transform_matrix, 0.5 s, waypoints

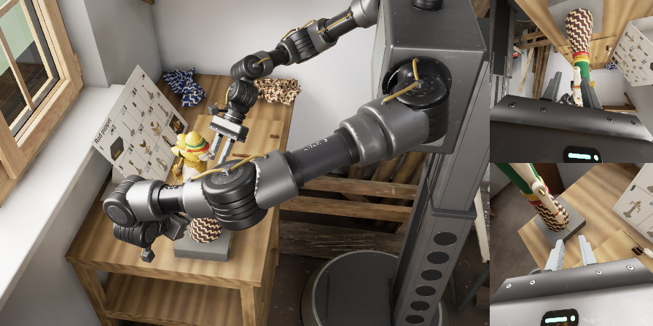R 556 -11 926, 30 63 -72, 88 -48 -5, 29. L 571 282 1015, -20 -76 -62, 89 -40 21, 37. Base. Camera 241 1037 1941, 16 -71 -69, -98 -17 -5
right matrix: 0.375 0.876 0.303 0.556 0.614 -0.479 0.627 -0.011 0.695 -0.049 -0.717 0.926; gripper: 0.029
left matrix: 0.406 0.892 -0.197 0.571 0.508 -0.400 -0.763 0.282 -0.760 0.209 -0.616 1.015; gripper: 0.037
base: 0.000 0.000 0.000

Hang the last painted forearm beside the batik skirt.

right matrix: 0.780 0.252 0.573 0.523 0.185 -0.967 0.174 -0.078 0.598 -0.030 -0.801 0.846
left matrix: 0.898 0.297 -0.325 0.580 0.142 -0.894 -0.425 0.320 -0.417 0.335 -0.845 0.979
